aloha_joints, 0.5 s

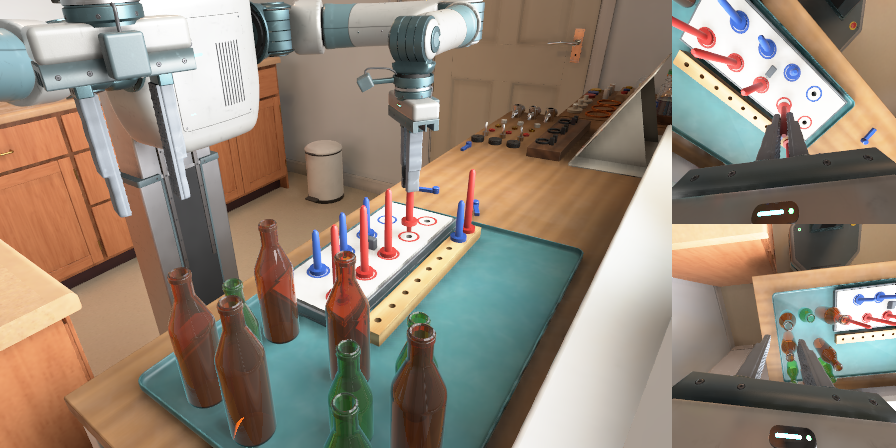R joints 104 66 -80 116 -74 108 -112, 485 -382 313, 0 0 -100, 26 97 0, 50. L joints 90 34 -90 118 -90 90 -46, 517 117 150, 0 0 -100, -77 64 0, 12. Torso joints 712. Base. Camera 909 -606 498, -55 69 -47, 80 60 -5
[1.574, 0.586, -1.564, 2.054, -1.568, 1.578, -0.798, 0.09, 1.820, 1.150, -1.397, 2.032, -1.291, 1.882, -1.947, 0.39, 0.712, 0.000, 0.000, 0.000]

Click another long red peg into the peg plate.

[1.513, 0.583, -1.597, 2.046, -1.643, 1.543, -0.801, 0.00, 1.819, 1.149, -1.397, 2.029, -1.292, 1.882, -1.948, 0.39, 0.712, 0.000, 0.000, 0.000]
